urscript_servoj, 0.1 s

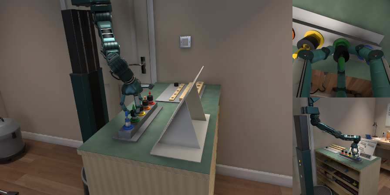R joints 50 56 32 32 -113 56, 455 -361 951, 0 0 -100, -17 -99 0, 34, tips 0 -25 152, 22 13 152, -22 13 152. Torso joints 751. Base. Camera 905 -1141 1332, -41 85 -33, 91 42 -7
servoj([0.8708, 0.9807, 0.5615, 0.5645, -1.9759, 0.9816])
rq_move(196)
set_thumb([0.000, -0.025, 0.152])
set_index([0.022, 0.013, 0.152])
set_middle([-0.022, 0.013, 0.152])
set_torso([0.751])
set_base([0.000, 0.000, 0.0000])

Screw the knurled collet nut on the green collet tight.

servoj([0.8708, 0.9869, 0.5466, 0.5627, -1.9682, 0.9769])
rq_move(226)
set_thumb([0.000, -0.020, 0.152])
set_index([0.017, 0.010, 0.151])
set_middle([-0.017, 0.010, 0.151])
set_base([0.000, 0.000, -0.0004])
